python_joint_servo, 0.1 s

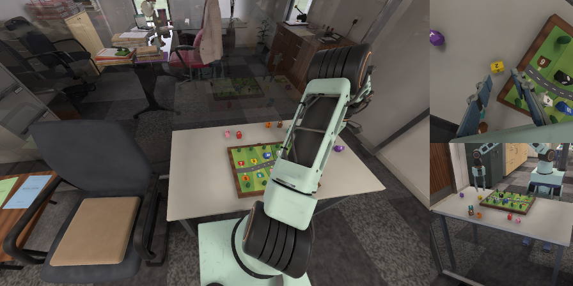R joints 30 50 -31 81 27 58 67, 406 -446 823, -1 0 -100, -72 70 0, 46. Torso joints 281. Base. Camera -4 125 1412, 63 -8 -77, -12 -99 0
arm.servo_j([0.532, 0.866, -0.541, 1.407, 0.478, 1.005, 1.166])
arm.gripper.move(0.046)
torso.move(0.281)
base.move(0.000, 0.000, 0.000)

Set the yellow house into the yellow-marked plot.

arm.servo_j([0.543, 0.873, -0.532, 1.389, 0.476, 0.997, 1.136])
